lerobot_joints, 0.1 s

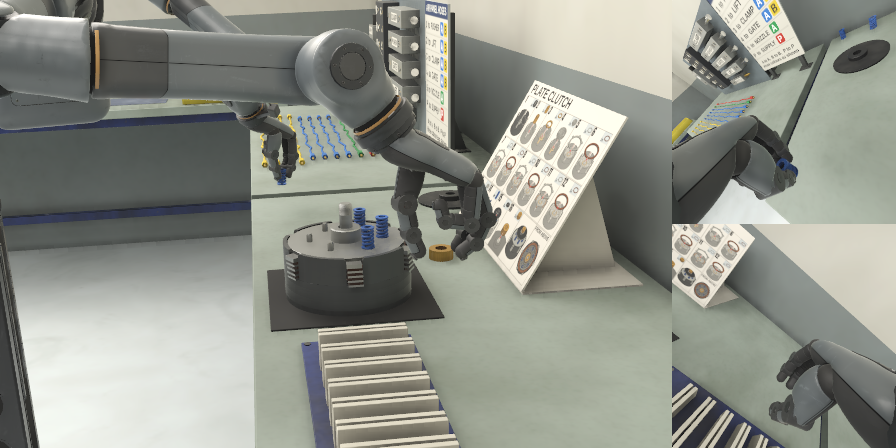R joints -43 78 32 109 74 -47 15, 428 -591 202, -1 0 -100, 98 -19 -1, 29, tips 17 24 124, 26 70 125, 6 70 125, -13 40 67. L joints 76 82 -105 114 -139 60 -70, 483 327 76, 0 0 -100, -79 -61 0, 10, tips 17 -35 123, 25 -61 125, 6 -61 124, -13 -42 57. Torso joints 733. Base. Camera 65 -1381 493, 29 91 -29, 95 -31 -4
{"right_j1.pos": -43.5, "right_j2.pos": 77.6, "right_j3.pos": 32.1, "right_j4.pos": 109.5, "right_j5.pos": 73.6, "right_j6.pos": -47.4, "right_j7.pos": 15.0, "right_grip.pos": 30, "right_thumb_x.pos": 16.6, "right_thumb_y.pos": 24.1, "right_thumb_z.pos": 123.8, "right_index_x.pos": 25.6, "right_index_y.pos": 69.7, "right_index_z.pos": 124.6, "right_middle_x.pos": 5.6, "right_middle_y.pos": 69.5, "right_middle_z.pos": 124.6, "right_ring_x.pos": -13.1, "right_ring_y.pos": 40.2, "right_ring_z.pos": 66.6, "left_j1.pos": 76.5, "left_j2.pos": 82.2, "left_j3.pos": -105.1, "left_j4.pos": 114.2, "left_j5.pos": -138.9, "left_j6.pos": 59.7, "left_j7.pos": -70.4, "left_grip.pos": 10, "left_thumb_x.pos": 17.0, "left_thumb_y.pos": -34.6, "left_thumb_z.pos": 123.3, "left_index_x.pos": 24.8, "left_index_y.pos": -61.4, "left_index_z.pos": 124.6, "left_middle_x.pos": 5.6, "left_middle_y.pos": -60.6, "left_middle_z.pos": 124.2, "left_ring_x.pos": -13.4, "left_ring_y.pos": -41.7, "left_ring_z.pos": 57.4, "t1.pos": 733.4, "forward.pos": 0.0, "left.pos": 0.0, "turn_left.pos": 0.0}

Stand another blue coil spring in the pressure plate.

{"right_j1.pos": -43.5, "right_j2.pos": 77.6, "right_j3.pos": 32.1, "right_j4.pos": 109.5, "right_j5.pos": 73.6, "right_j6.pos": -47.4, "right_j7.pos": 15.0, "right_grip.pos": 30, "right_thumb_x.pos": 16.5, "right_thumb_y.pos": 24.2, "right_thumb_z.pos": 123.8, "right_index_x.pos": 25.7, "right_index_y.pos": 70.3, "right_index_z.pos": 124.5, "right_middle_x.pos": 5.6, "right_middle_y.pos": 68.8, "right_middle_z.pos": 124.5, "right_ring_x.pos": -13.2, "right_ring_y.pos": 40.2, "right_ring_z.pos": 66.7, "left_j1.pos": 78.7, "left_j2.pos": 77.6, "left_j3.pos": -102.1, "left_j4.pos": 116.3, "left_j5.pos": -135.0, "left_j6.pos": 67.2, "left_j7.pos": -68.5, "left_grip.pos": 0, "left_thumb_x.pos": 18.2, "left_thumb_y.pos": -50.9, "left_thumb_z.pos": 118.0, "left_index_x.pos": 23.9, "left_index_y.pos": -52.4, "left_index_z.pos": 121.4, "left_middle_x.pos": 5.6, "left_middle_y.pos": -53.2, "left_middle_z.pos": 120.5, "left_ring_x.pos": -13.3, "left_ring_y.pos": -41.5, "left_ring_z.pos": 57.4, "t1.pos": 733.3, "forward.pos": 0.0, "left.pos": 0.0, "turn_left.pos": 0.0}
